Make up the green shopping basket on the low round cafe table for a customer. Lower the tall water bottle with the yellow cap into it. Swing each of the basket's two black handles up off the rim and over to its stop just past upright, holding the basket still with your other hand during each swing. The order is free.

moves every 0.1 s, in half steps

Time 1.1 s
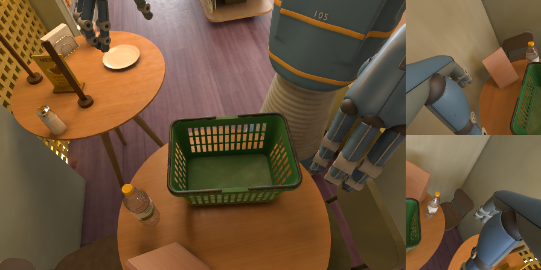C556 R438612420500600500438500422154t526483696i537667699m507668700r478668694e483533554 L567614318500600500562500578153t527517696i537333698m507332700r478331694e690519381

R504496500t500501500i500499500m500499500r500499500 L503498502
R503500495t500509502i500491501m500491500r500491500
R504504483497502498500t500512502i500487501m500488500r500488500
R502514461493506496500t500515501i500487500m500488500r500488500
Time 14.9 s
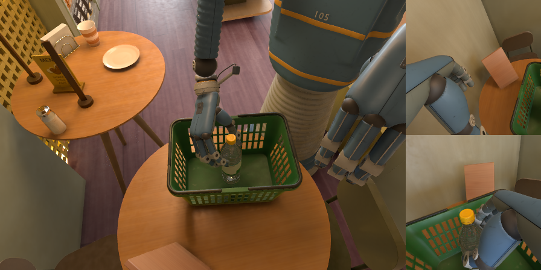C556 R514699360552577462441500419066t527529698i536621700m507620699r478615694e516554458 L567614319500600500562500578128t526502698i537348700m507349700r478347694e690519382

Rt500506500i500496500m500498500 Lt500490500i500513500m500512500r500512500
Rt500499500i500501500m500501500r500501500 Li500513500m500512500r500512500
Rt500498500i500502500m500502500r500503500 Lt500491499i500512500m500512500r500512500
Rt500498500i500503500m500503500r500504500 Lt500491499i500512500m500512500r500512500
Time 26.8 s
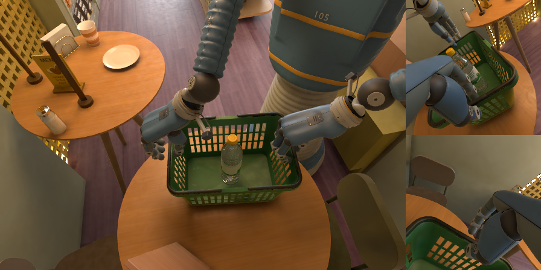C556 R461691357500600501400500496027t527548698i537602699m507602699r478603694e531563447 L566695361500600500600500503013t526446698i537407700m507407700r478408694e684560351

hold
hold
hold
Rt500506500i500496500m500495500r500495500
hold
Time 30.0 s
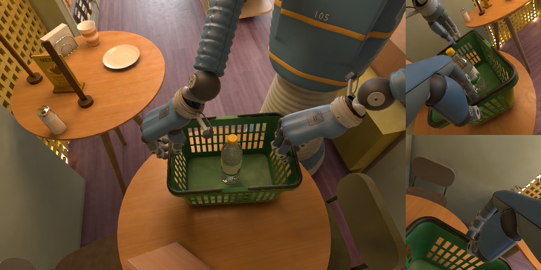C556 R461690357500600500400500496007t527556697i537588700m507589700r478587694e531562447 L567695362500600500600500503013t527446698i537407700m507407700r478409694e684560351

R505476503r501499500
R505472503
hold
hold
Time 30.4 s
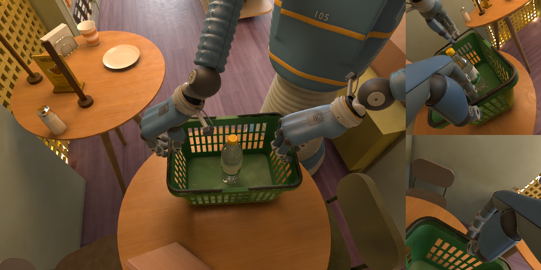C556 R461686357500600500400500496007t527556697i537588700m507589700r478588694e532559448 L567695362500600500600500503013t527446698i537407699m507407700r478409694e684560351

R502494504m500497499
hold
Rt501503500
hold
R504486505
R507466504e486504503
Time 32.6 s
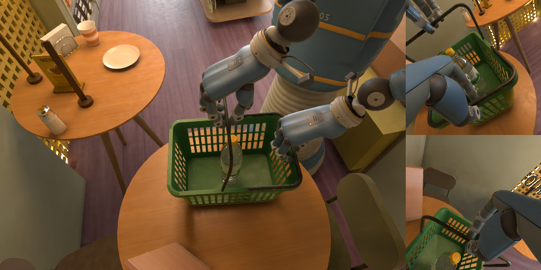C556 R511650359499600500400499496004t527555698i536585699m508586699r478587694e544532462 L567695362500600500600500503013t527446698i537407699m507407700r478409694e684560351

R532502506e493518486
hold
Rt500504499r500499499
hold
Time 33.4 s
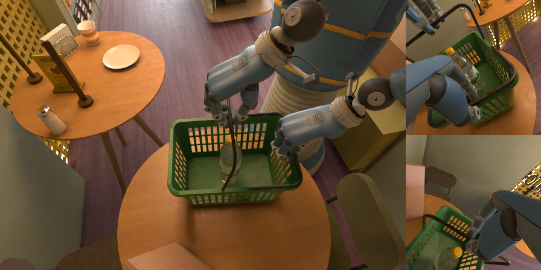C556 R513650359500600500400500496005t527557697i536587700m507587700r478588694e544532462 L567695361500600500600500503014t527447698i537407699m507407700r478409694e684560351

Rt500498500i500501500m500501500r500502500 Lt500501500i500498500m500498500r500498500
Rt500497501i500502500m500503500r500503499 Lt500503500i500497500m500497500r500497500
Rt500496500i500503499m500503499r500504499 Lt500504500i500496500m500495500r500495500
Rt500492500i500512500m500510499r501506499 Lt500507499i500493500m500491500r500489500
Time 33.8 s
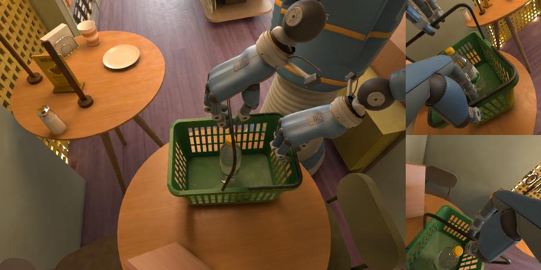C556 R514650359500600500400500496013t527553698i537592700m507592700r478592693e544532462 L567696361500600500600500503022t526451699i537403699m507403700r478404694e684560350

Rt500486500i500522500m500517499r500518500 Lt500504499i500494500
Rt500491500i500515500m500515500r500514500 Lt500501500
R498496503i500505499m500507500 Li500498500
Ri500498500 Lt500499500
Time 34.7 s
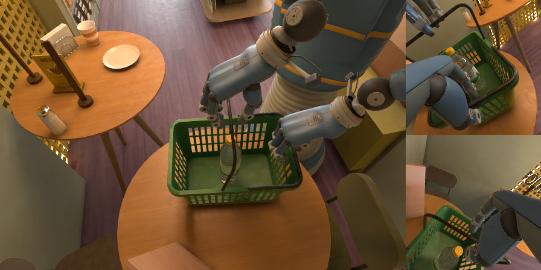C556 R514650359500600500400500496038t526543698i537607700m507607699r478607693e544532462 L567696361500600500600500504030t526453698i537397699m507397700r478396694e684560350

R483438504499500494500
R454434501499500490500
R415452500501500484500e415524510
R381480500502500482500e394546503
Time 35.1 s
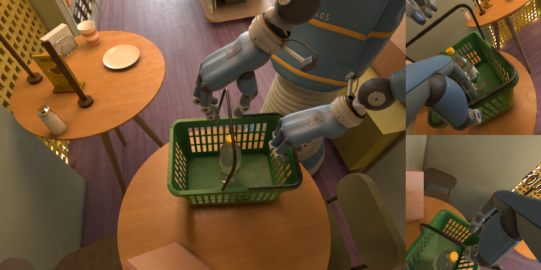C556 R509640359504600500400504496038t526543698i537607700m507607699r478607693e539530466 L567695362499600500600501504030t526453698i537397699m507397700r478396694e684560350

R362500496501500479500
R359516497500500481500
R366526497498500482500
R377542499498500482500
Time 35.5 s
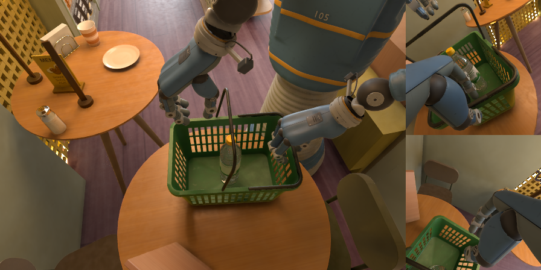C556 R486642358516599502401516496038t526543698i537607700m507607699r478607693e521539466 L566696361500600500600500504030t526453698i537397699m507397700r478396694e684561350

R384560499496500483500e412600481
R390578501498500484500
R400592500498500484500
R415604500498500484500 L500500504
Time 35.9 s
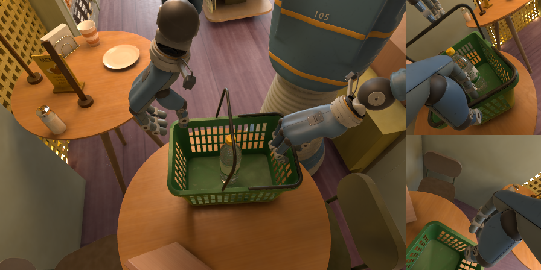C556 R468653357527596503404527496038t526543698i537607700m507607699r478607693e507554464 L567695361499600500600501504030t526453698i537397699m507397700r478396694e685561350

R431612500496500483500
R453620503498500484500
R476624504498500484500e473628471
R498618503499502487500e483616475
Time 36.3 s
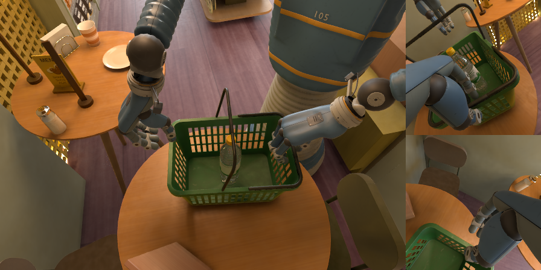C556 R459670357537593503407537496038t526543698i537607700m507607699r478607693e500572461 L566695361499600500600501504030t526453698i537397699m507397700r478396694e685561350

R509606504498502492500
R514588504498502496500 L500496507
R513576506 L502488508
R513564506497500501500 L502480508500498500500
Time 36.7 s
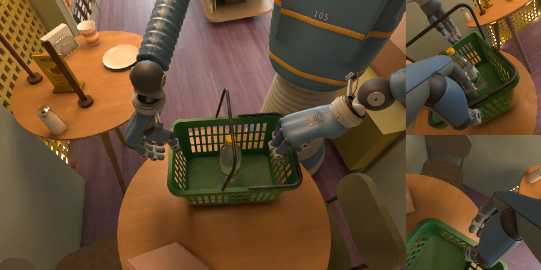C556 R460689356543590503410543496038t526543698i537607700m507607699r478607693e498582459 L566695361499600500600501504030t526453698i537397699m507397700r478396694e685560350

R510552507 L502476508e473466516
R508534505 L502480508e471470515
Le468474513
hold
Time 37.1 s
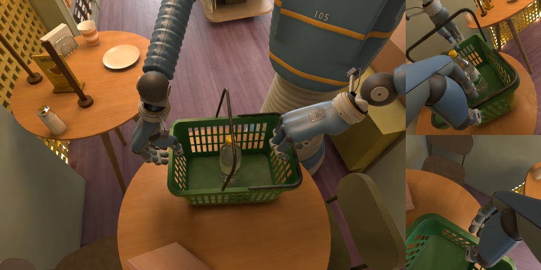C556 R462697357542590502410543496038t526543698i537607700m507607699r478607693e497585459 L567692362499600500600501504030t526453698i537397699m507397700r478396694e685557352

R500496504
hold
hold
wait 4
Rt500504500i500494500m500496500r500496500 Lt500495500i500504500m500506500r500506500
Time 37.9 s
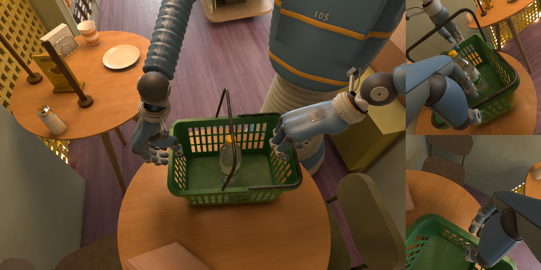C556 R461697357542591502409542496038t526543698i537607700m507607699r478607693e497585459 L567692362499600500600501504030t526453698i537397699m507397700r478396694e685556352

hold
Rt500504500i500494499m500496500r500496500 Li500504500m500506499r500506500
Rt500503501i500494500m500496501r500496500 Lt500496500i500504500m500506499r500506500
Rt500503500m500496500r500496500 Lt500496500i500504500m500505500r500506500
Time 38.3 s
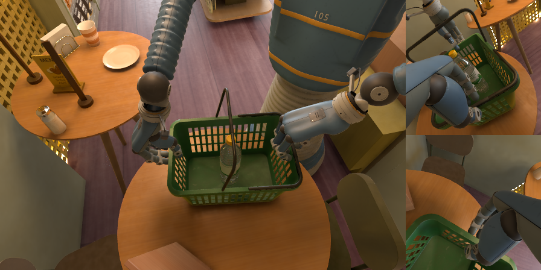C556 R461697357542591502409542496027t526547698i536599700m507602700r478602693e497585459 L567692362499600500600501504019t527448698i537402699m507405699r478404694e685556352

Rt500504500i500496500m500495500r500496500 Lt500501500i500504500m500504500r500506500
R500498507t500505500i500494500m500495500r500496500 Li500504500m500504500r500506500
Rm500495500r500496500 L500500504i500504500m500505500r500506500
Rt500505500i500499500m500495500r500496500 Li500504500m499500500r500505500
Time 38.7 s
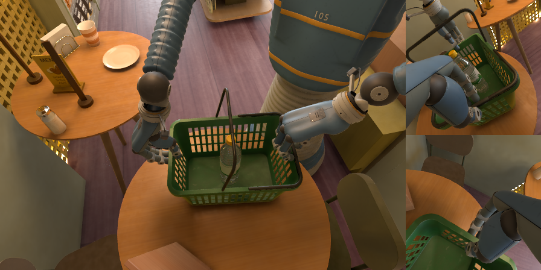C556 R461697357542591502409542496016t527552698i537593700m507595700r478597693e497585459 L567692362499600500600501504014t527449698i537408700m507410700r478412694e685556352

Rt500505500m500495500r500496500 Li500505500m500499500r500500499
Rt500500499m500495500r499496500 Li500505500
Rt500503499i500496499m500499499r500493500 Lt500498500i501500500m500501500r500501499
Rt500505498i500495499r500499500 Lt500494499i500501499r500501500
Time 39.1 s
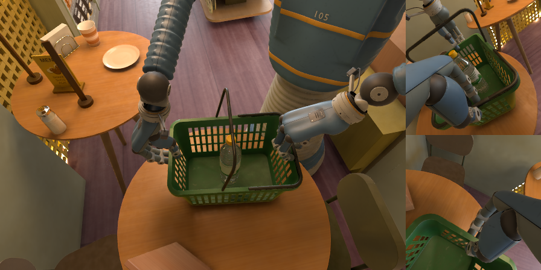C556 R461697357542591502409542496014t527553698i537593700m507592700r478592694e497585459 L566692362499600500600501504013t527449698i537411700m507409700r478412693e684556352

Rr500499500 Lr499500500
Rt500505499r500499499 L501498506i499503499m500502499
L501496506i500504499r500501500e473490504
L501494506e472486506
L501490506e473482509
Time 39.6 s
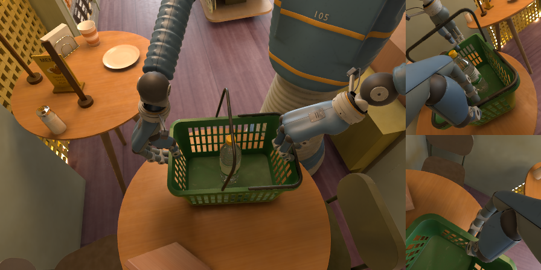C556 R461697357542591502409542496013t526554698i537592700m507593700r478593694e497585459 L567692362499600500600501504012t526448698i537410700m507410700r478412694e684555353

L501488506e472480510
L501484506e471476512
L500480507e469472515
L498476506r500501500e466466519
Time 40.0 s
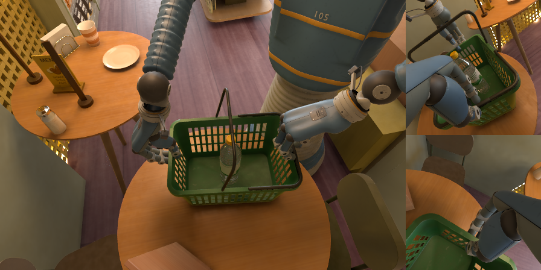C556 R461697357542591502409542496013t526554698i537592700m507593700r478593694e497585459 L567689361499600500600501504007t527446698i537413699m507411699r478413694e684553354

L498478506t500497499e466468519
L500486507m500501500e467476514
Lr500501500e470486507
Lt500499501i500501501m500502501r500501500e472494503
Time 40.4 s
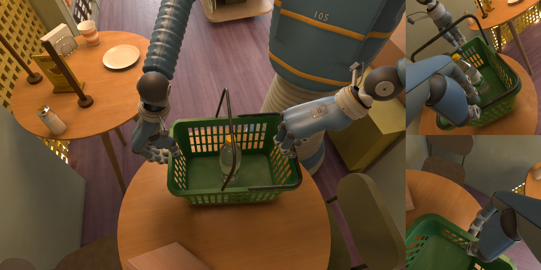C556 R461697357542591502409542496013t526554698i537592700m507593700r478593694e497585459 L566687361499600500600501504004t527443697i537414699m507412699r478414694e683549356

Lt500498501i500503501m500504501r500501500e473498502
Lt500497501e476498501
Lt500496501e476498501
Lt500495500e476498501
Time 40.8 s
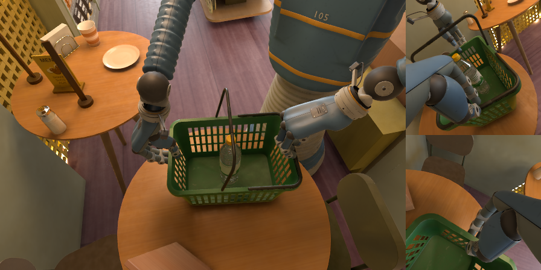C556 R461697357542591502409542496013t526554698i537592700m507593700r478593694e497585459 L566687361499600500600501504000t527440698i537416700m507416700r478415694e683549356

Lt500501500i500493500m500494500r500493500e476498501
Lt499511500i500485500m500485500r500485500e475498503
Lt499514500i500482501m500485500r500484500e475498503
Lt500510500i500489500m500489500e475498503
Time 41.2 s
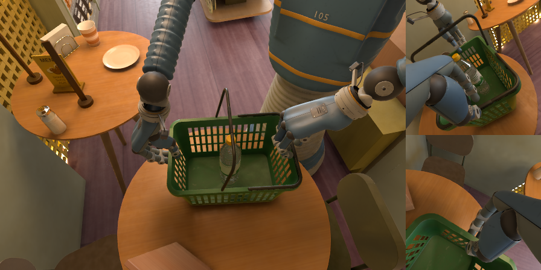C556 R461697357542591502409542496013t526554698i537592700m507593700r478593694e497585459 L566687361499600500600501504019t526448698i537402700m507403700r478401694e683549356

Le476498501
Le476498501
Le476498501
Le476498501
L501500506e476500501
L501508506e474508495
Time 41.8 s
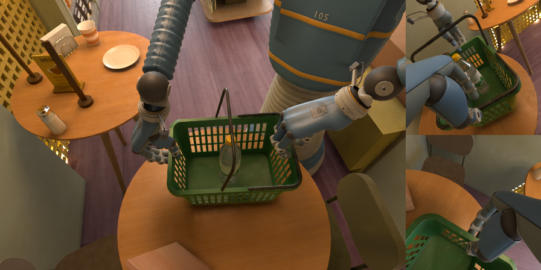C556 R461697357542591502409542496013t526554698i537592700m507593700r478593694e497585459 L566687361499600500600501504027t527452698i537399700m507398700r478397694e683549356

L501518506e475518491
L501528506e476528485
L502528504500502500500e480532483
L504520505e482524488
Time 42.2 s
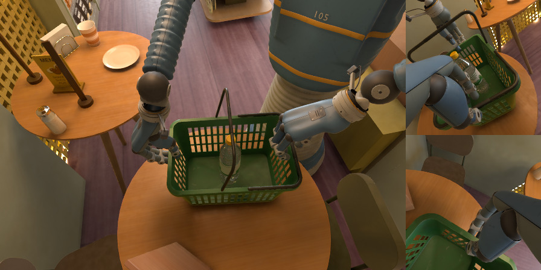C556 R461697357542591502409542496013t526554698i537592700m507593700r478593694e497585459 L566690361500600500600500504027t527452698i537399700m507398700r478397694e683553354

Le483512494
hold
hold
hold
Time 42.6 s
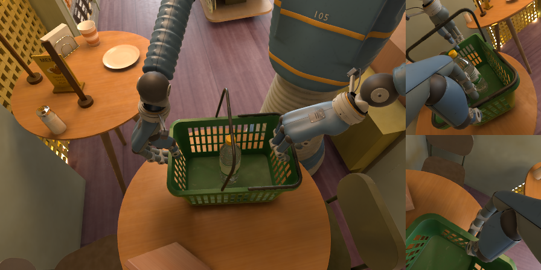C556 R461697357542591502409542496013t526554698i537592700m507593700r478593694e497584459 L567692361500600500600500504027t527452698i537399700m507398700r478397694e684555353

L500500507
hold
hold
Rt500505499i500496499m500498499 Lt500493500i500505500m500505500r500505500
hold
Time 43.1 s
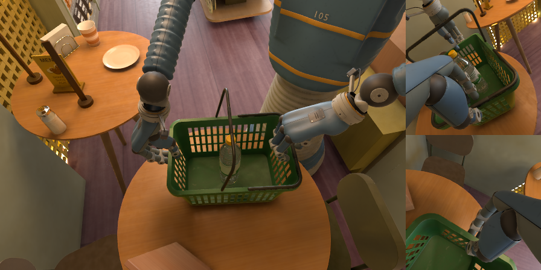C556 R461697357542591502409542496013t526554698i537593700m507593700r478593694e497585459 L566692361500600500600500504025t527450698i537400700m507399700r478399694e684555353

Lt500494500i500506500m500505500r500505500
Ri500495498 Lt500500499i500506500m500506500r500505500
Li500506500r500505500
Li500506500m500506500r500505500
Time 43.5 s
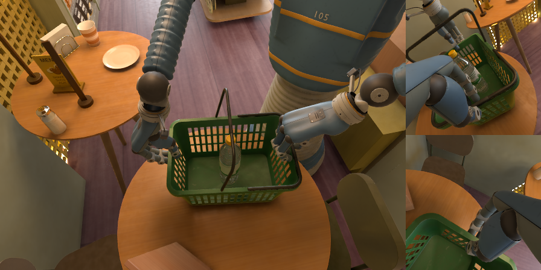C556 R461697357542591502409542496012t526555698i537592700m507593700r478593694e497585459 L566692361500600500600500504014t527447698i537408700m507407700r478406694e684555353

Li500506500m500506500r500505500
Lt500501500i500500499m500506499r500505500
Lt500497500i500502499m500500499r500506500
Lt501493499i500503499
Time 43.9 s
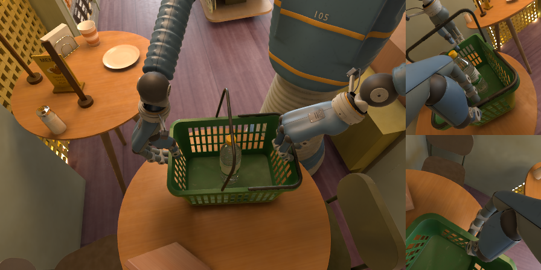C556 R461697357542591502410542496012t526555698i537592700m507593700r478593694e497585459 L566692361500600500600500503013t526449698i537410700m506410700r478412694e684555353

Lm501500499
Lt501493498i500505498m501503499
Lr501503499
Li499505499
Lt500494499
hold
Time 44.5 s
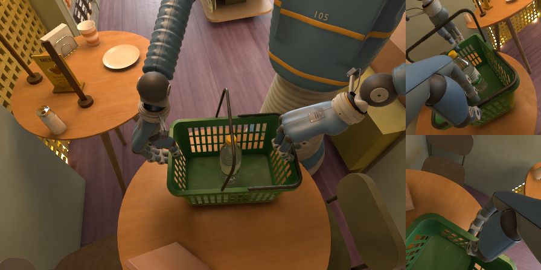C556 R461697357542591502410542496012t526555698i537592700m507593700r478593694e497585459 L566692361500600500600500503011t527447698i537411700m507410699r478413694e684555353

Rr501497499
Lt501492498m500501500r500502499
Rt500505499 L504498505
hold
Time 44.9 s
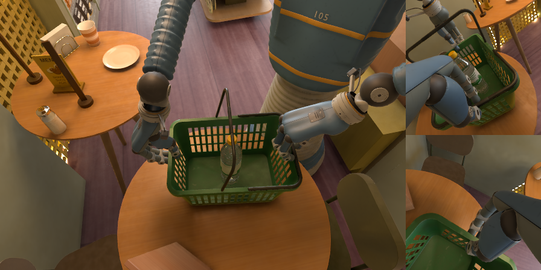C556 R461697357542591502410542496012t526555698i537592700m507593699r478593694e497585459 L566691361500600500600500503011t526447698i537411700m507410700r478414694e684555353

L504496505
hold
L503496507
L503496507
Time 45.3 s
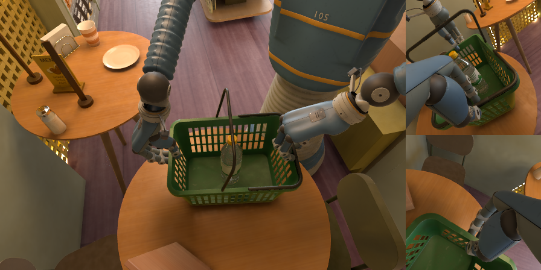C556 R461697357542591502410542496012t526554698i537592700m507593699r478593694e497585459 L567691361499600500600501503010t527447698i537411701m507410700r478414694e684554353

L503494507
L503492507
L503492507
L500490507
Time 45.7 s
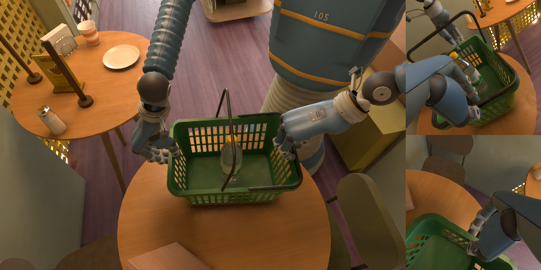C556 R461697357542591502410542496012t526555698i537592700m507593699r478593694e497585459 L567690361499600500600501503008t527446698i537412700m507411700r478414694e684553354

L500488507i500505498m500503499
L500482507
L500478507i500503499
L500482507t500494499
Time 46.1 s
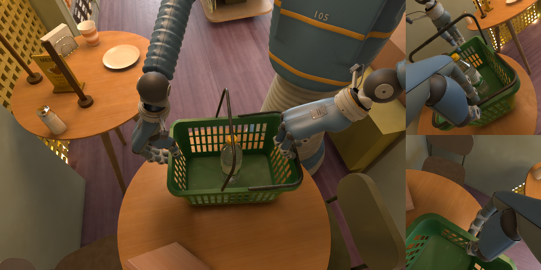C556 R461697357542591502410542496012t526555698i537592700m507593699r478593694e497585459 L566687361499600500600501503007t527445698i537413700m507412699r478413694e683550356

hold
hold
hold
hold
hold
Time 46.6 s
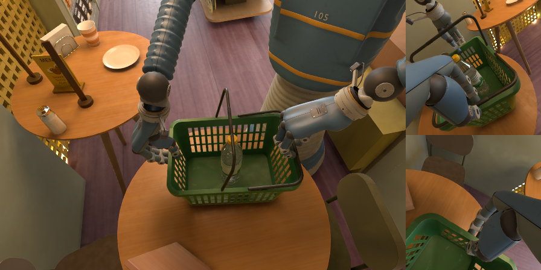C556 R461697357542591502410542496012t526555698i537592700m507593699r478593694e497585459 L566687361500600500600500503007t526445698i537413700m507412699r478413694e682548357

hold
L503498507
hold
hold
Rt501505499
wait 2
L500480504e488494504
L495456504e503496502
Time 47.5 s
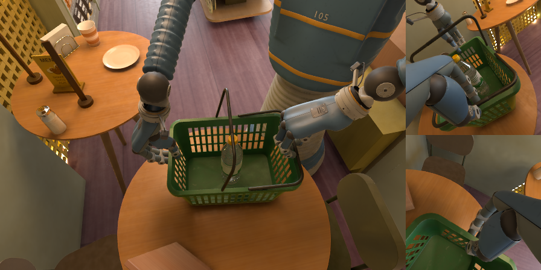C556 R461697357542591502410542496012t527555698i537592700m507593699r478593694e497585459 L566685361500600500600500503007t527445698i537413700m507412699r478413694e682547357

L484424502500498504500e520492506
L473404504497498508500e531498503
L460396503499498513500e531502501
L446392503500500519500e523506498
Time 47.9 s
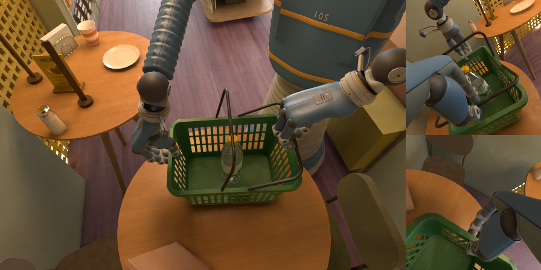C556 R461697357542591502410542496012t527555698i537592700m507593699r478593694e497585459 L562670361495600500600505504007t526445698i537413700m507412699r478414694e688544360

L431400503499500523500e504504498
L421410504499500528500
L420432506499500528500e467498500
L423448505499500528500t501493498e468516487
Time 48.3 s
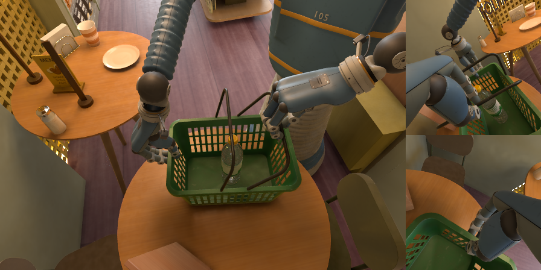C556 R461697357542591502409542496012t527555698i537592700m507593700r478593694e497585459 L548656361481598499598519503006t526445698i537414700m507413699r478415694e688541362

L426460504499500528500
L427468503500500529500
L431478500500500529500
L439482499500500529500
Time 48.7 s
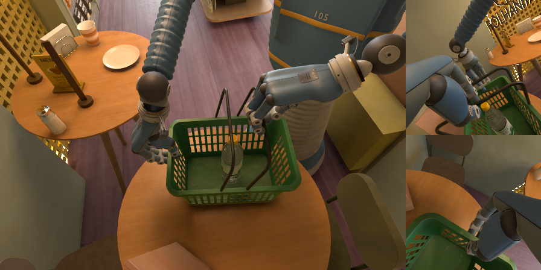C556 R461697357542591502409542496012t527555698i537592700m507593700r478593694e497585459 L535650361467594499594533503005t527444697i537414700m507413699r478414694e689553354

L451490499499498523500r500502499
L463494498500498519500
L475496498501498513500t500495499
hold
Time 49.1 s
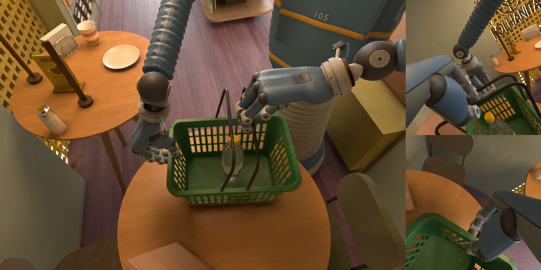C556 R461697357542591502409542496012t527555698i537592700m507593700r478593694e497584459 L529649360460592498591540503005t527444697i537414699m507413699r478413694e690568348

hold
hold
hold
L501496503t500497499i500501500r500502499
